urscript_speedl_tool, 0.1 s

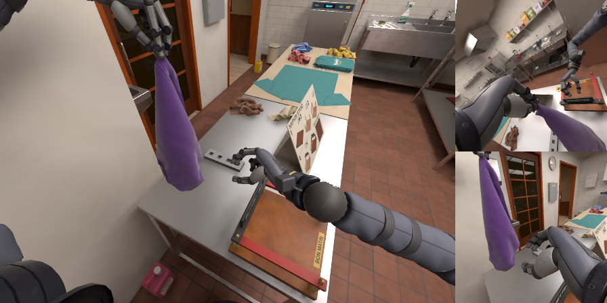R 24 384 315, -75 63 22, 1 -33 94, 32, tips 15 23 124, 24 70 126, 6 71 125, -10 40 66, -22 39 60. L -139 123 416, 31 95 1, -95 32 -3, 0, tips 13 -41 125, 24 -49 125, 6 -51 126, -10 -43 56, -22 -42 51. Base. Head 14 45. Camera 695, 0 71 71, 100 0 0

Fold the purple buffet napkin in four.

speedl(in_tool([-0.002, 0.003, -0.011, -0.08, 0.17, 0.43]), a=5) # right
rq_move(167) # right
set_thumb([0.000, 0.000, 0.000]) # right
set_index([0.000, 0.000, 0.000]) # right
set_middle([0.000, 0.000, 0.000]) # right
set_ring([0.000, 0.000, 0.000]) # right
set_little([0.000, 0.000, 0.000]) # right
speedl(in_tool([0.040, -0.019, -0.005, 0.01, 0.18, 0.62]), a=5) # left
rq_move(255) # left
set_thumb([0.000, 0.000, 0.000]) # left
set_index([0.000, 0.000, 0.000]) # left
set_middle([0.000, 0.000, 0.000]) # left
set_ring([0.000, 0.000, 0.000]) # left
set_little([0.000, 0.000, 0.000]) # left
set_base([0.000, 0.000, 0.00])
set_head([0.00, 0.00])
